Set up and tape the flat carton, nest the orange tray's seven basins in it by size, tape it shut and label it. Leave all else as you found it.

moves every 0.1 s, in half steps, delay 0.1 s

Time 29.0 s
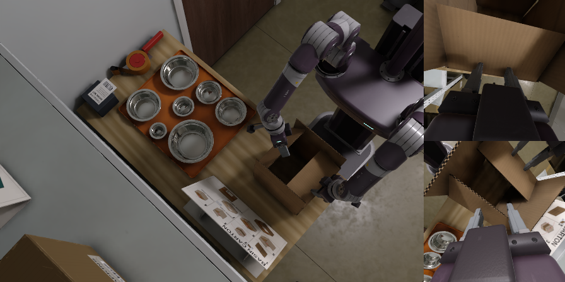C572 R541879354528592471513467407055e562782409 L574903324474593526571501570050e618793336

R511488489487464511500
R511492489487466511500
R511490491487464511500
R511490491487464509500
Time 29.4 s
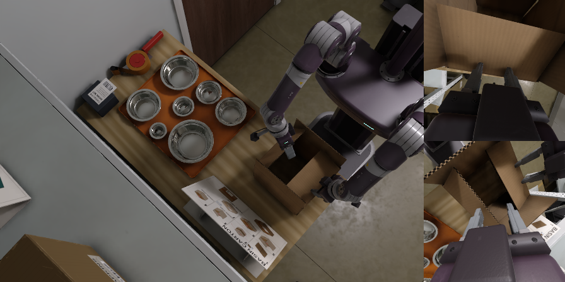C572 R544877352528592471540462417055e563782409 L574903324474593526571500570050e618793336

R511490489487464509500
R511492489489466509500
R511492491489468509500
R506494496494480508500
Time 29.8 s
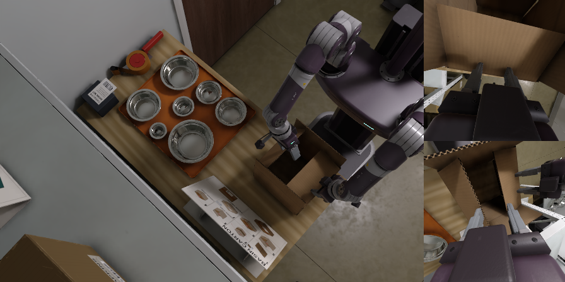C572 R546875349528591471562460432055e565781408 L574903324474593526571500570050e618793336

R502496500496492504500
hold
hold
hold
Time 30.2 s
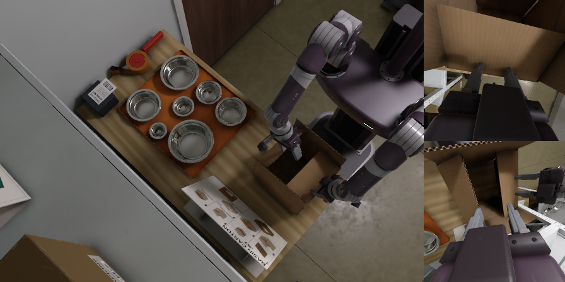C572 R546875349528591471565460435055e565781408 L574903324474593526571500570050e618793336

hold
R500500504
R498500504
R498500504
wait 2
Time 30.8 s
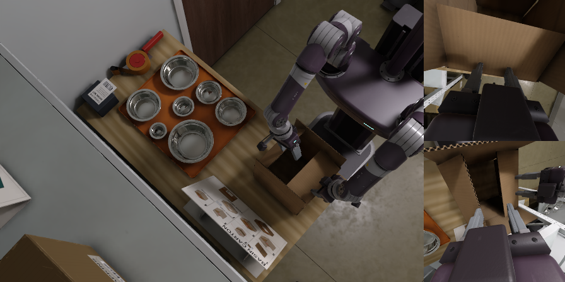C572 R546875349528591471565459435055e565781408 L574903324474593526571500570050e618793336

hold
R500498502500500500539
hold
hold
hold
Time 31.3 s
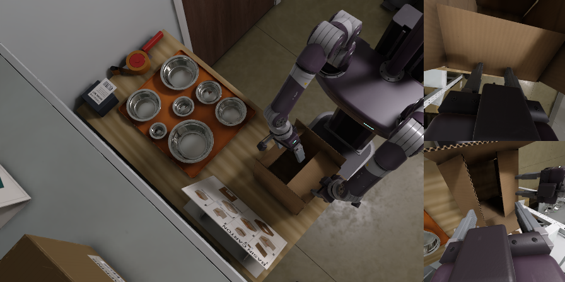C572 R546875349528591471565460435094e565781408 L574903324474593526571500570050e618793336

R502512500500498498500
R506540496
R517562487502498498500
R530562474
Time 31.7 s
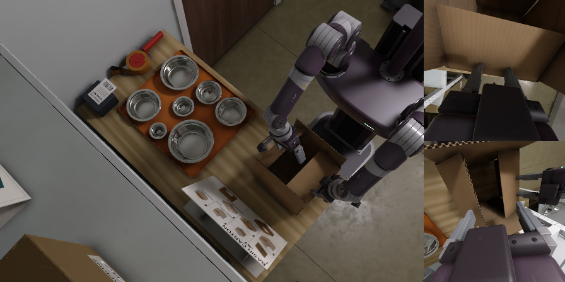C572 R547880348529591471565459436094e563785404 L574903324474593526571501570050e618793336

R536562468
R532568474
R521576485498500500500
R510580497
